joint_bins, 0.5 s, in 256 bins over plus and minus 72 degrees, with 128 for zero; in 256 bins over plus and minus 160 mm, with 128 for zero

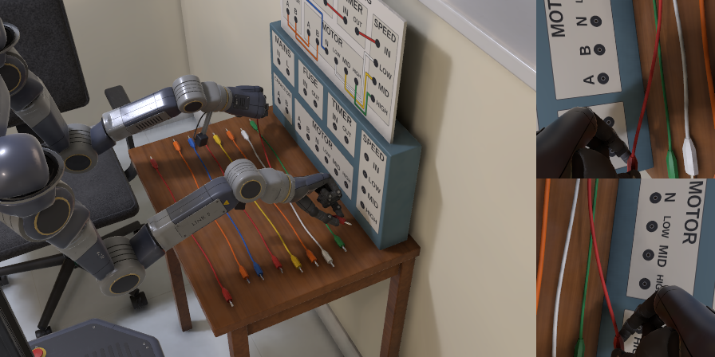R joints -27 26 24 85 -19 -50 -54, 642 -195 61, 48 -60 -64, 78 63 0, 1, tips 15 36 124, 16 59 125, 6 45 65, -10 42 58, -22 41 52. L joints 11 25 -24 86 -13 -54 -37, 638 217 61, 47 61 -64, -79 61 0, 1, tips 15 -36 125, 16 -59 126, 7 -45 65, -10 -42 58, -22 -41 52. Torso joints 528. Base. Camera 137 -1064 1120, 27 67 -69, 91 -41 -3

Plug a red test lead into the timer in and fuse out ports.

131 120 126 138 149 127 114 0 129 129 128 128 127 128 128 128 127 128 129 127 128 129 127 134 121 127 138 144 131 112 1 128 127 127 129 130 127 128 128 127 128 127 128 128 128 128 128 128 128 128
